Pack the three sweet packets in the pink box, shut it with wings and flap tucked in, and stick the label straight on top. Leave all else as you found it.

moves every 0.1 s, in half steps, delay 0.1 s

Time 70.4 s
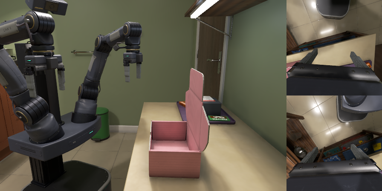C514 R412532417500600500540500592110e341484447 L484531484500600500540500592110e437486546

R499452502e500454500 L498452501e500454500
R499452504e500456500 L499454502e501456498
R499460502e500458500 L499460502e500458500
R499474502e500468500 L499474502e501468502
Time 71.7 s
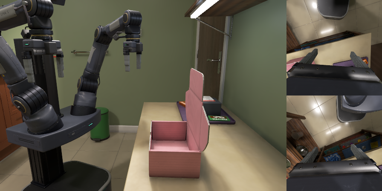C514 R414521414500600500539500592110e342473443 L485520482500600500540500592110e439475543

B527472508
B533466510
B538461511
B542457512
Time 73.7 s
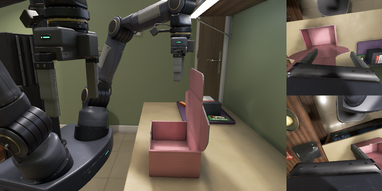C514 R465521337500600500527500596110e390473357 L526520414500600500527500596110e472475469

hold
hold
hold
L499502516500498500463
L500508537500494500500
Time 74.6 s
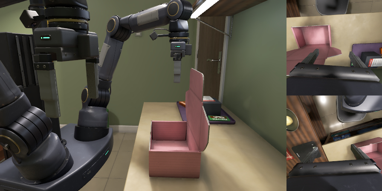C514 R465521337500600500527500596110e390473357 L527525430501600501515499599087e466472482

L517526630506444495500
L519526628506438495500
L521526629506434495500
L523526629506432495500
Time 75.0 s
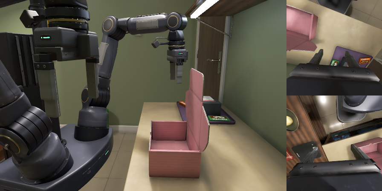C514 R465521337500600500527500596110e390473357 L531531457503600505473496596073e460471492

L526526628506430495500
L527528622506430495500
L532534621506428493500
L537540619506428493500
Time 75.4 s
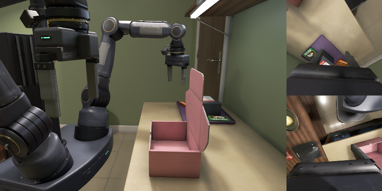C514 R465521337500600500527500596110e390473357 L537537485502600510427495569073e460472495

L543546612506430495500
L551552606506430495500
L557560598506430493500
L562564589506432493500
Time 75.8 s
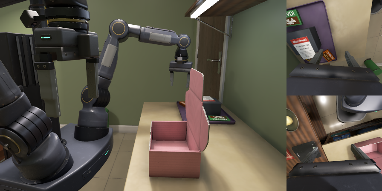C514 R465521337500600500527500596110e390473357 L549550511498599514401496515073e474477492

L562564580506438495500
L557558568506444495500
L542544550504458495500
L525526528501476496500
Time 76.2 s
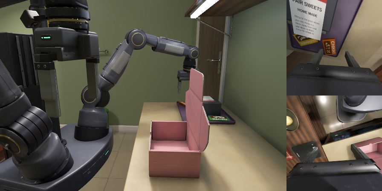C514 R465521337500600500527500596110e390473357 L561562526494598517403499474073e491488491

L513510514501488498500
L503502503
hold
hold
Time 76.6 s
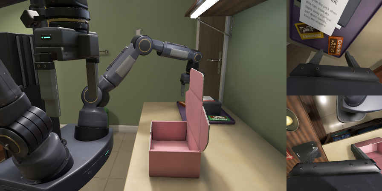C514 R465521337500600500527500596110e390473357 L562564528494598516405500469073e494490492

hold
hold
L499498498
hold
hold
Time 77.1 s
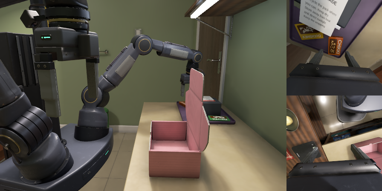C514 R465521337500600500527500596110e390473357 L562563527494598517405500469073e493490492

L498498499
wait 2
L496508501
L495522503
L494540507
L492552506500500500497
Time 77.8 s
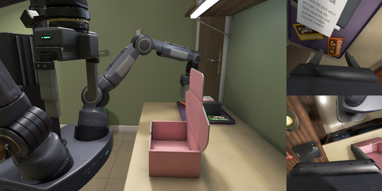C514 R465521337500600500527500596110e390473357 L562567528494598517405500469073e494491492

L492548506
L494536507
L496526505
L499516504501500498497
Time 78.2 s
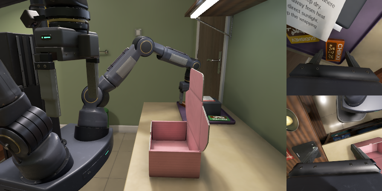C514 R465521337500600500527500596110e390473357 L561577529494598517405500469070e496492492

hold
L498500499500500500497
L498498499
L498498499500500500497
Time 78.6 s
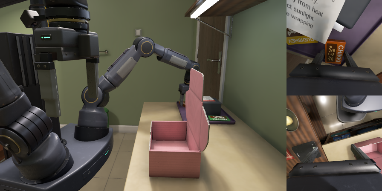C514 R465521337500600500527500596110e390473357 L561578529494598517405500469064e496493492

hold
L498498499500500500497
hold
L498498499500500500497
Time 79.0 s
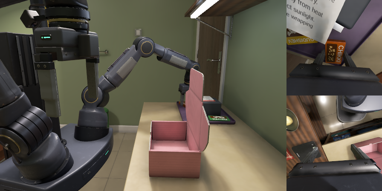C514 R465521337500600500527500596110e390473357 L561578529494598517405500469057e496493492

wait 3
L498490501
L498480499
L499460498500502500500
L491444489500508500500
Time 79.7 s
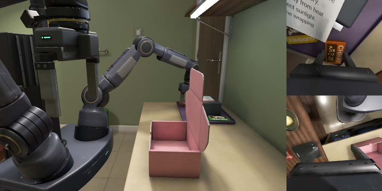C514 R465521337500600500527500596110e390473357 L561574529494598517405500470057e495491492

L455444468501530498500
L418456443500554500500
L404464427500564500500
L409470418500564500500
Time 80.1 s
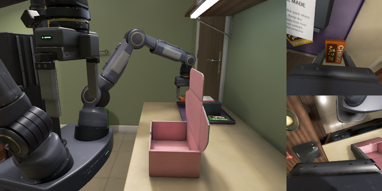C514 R465521337499600500527500596110e390473357 L549565521500598518400500497057e475478493

L418472408499560502500
L427472398499556502500
L436474390499552502500
L441474385499548502500
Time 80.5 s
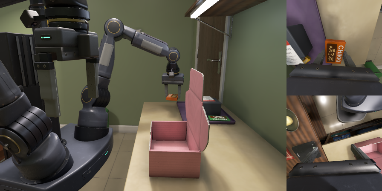C514 R465521337499600500527500596110e390473357 L533559501507598516408500540057e455472499

L448474383499544502500
L451474380499542502500
L456476379500542500500
L461478376498542499500
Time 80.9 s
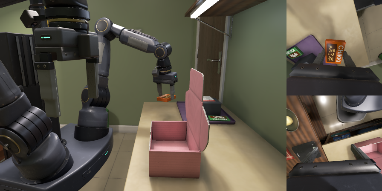C514 R465521337499600500527500596110e390473357 L522554476512598514426499567057e449471502

L466482374498540501500
L471486375499540502500
L478490373499540502500
L485494373498540499500
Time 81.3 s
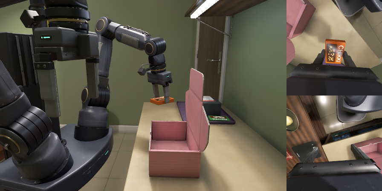C514 R465521337500600500527500596110e390473357 L515551448515598509450499587057e454470494

L491498371498540499500
L498502368498540499500
L506508369500538500500
L510510372500538500500
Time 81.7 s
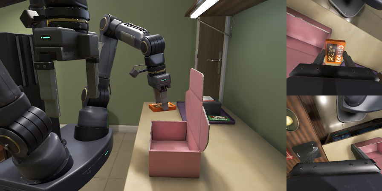C514 R465521337500600500527500596110e390473357 L515551417517598504481499598057e463471477

L511510381498536499500
L511508397498530499500
L509504426498522499500
L505502454498514499500
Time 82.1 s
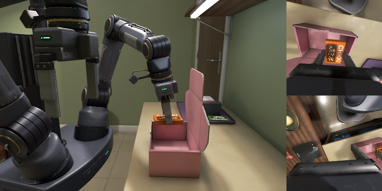C514 R465521337500600500527500596110e390473357 L516553396517599500502499600057e470476461

L503500482498506499500
hold
hold
hold
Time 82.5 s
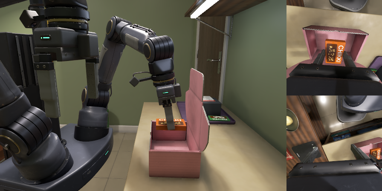C514 R465521337500600500527500596110e390473357 L517553391517599499507500600057e471476459

L499498502
hold
L501504502
L503516503
L507536504
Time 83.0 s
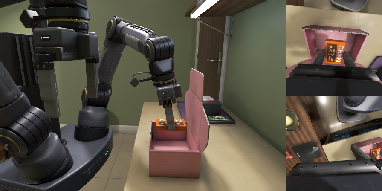C514 R465521337500600500527500596110e390473357 L518555392517598499506500600057e472477459

L510556503
L508570502
L501576502
L499568502
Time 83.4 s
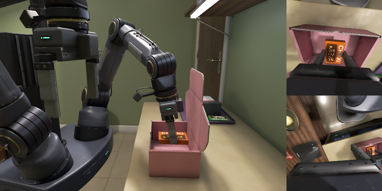C514 R465521337500600500527500596110e390473357 L519569392517599499506500600057e475479455

L499550502
L499532502
L498520501
L498510501500500500513
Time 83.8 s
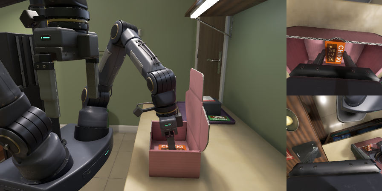C514 R465521337500600500527500596110e390473357 L519578392517599499506500600057e477481452

hold
L499498502
hold
hold
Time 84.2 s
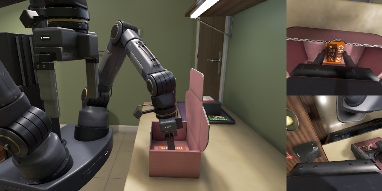C514 R465521337500600500527500596110e390473357 L519578392517599499506500600070e477482452

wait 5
L499498504
hold
L499500504
hold
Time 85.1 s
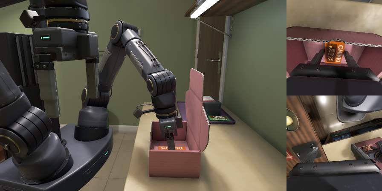C514 R465521337500600500527500596110e390473357 L519578392517599499506500600070e477481452

hold
L499486502
L498470501
L493444502
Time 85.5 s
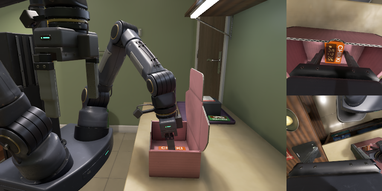C514 R465521337500600500527500596110e390473357 L519577392517599499506500600070e476481453

L491424504500500500503
L492408514
L495410532500498500500
L501428569500496500500
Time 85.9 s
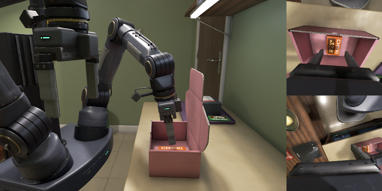C514 R465521337500600500527500596110e390473357 L518560394517599499506500600073e471476461

L507450606500494500500
L510468626500494500500
L511474630500494500500
L512478631500492500500
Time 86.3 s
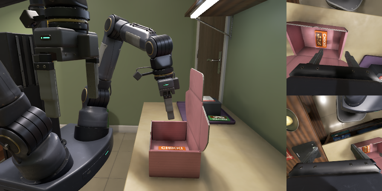C514 R465521337500600500527500596110e390473357 L520550416517598499502500600073e464471480

L517480630502492501500
L526484628502490501500
L532490628502490501500
L537494625500490500500
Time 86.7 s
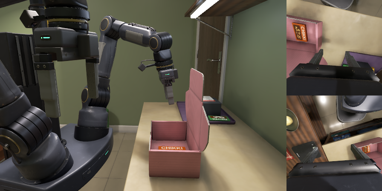C514 R465521337500600500527500596110e390473357 L524546444517598500496500600073e456471495

L541498624500488500500
L545502619500488500500
L550504616502488499500
L556506616502486499500
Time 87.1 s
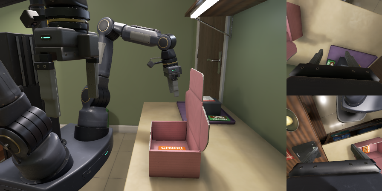C514 R465521337500600500527500596110e390473357 L534547470517599501487501599073e454472500

L558510617500486500500
L560512617500484500500
L562514611501484498500
L566516611501486498500
